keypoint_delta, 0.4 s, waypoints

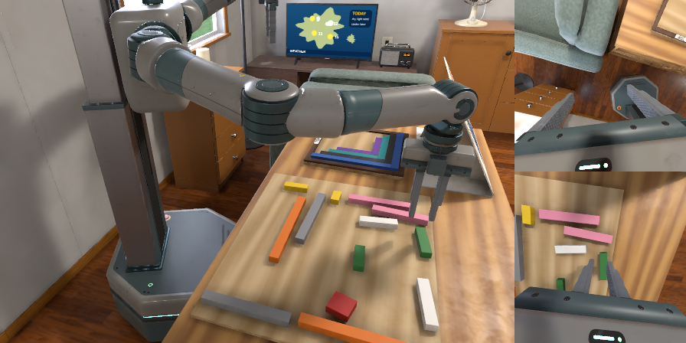R 352 515 669, -1 100 1, 93 1 -36, 30. L 45 302 1569, 0 100 0, 7 0 -100, 128. Base. Camera 595, -2 51 86, 100 3 0

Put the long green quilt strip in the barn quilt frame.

R503503476499501490503500505 L500500500 B500500500
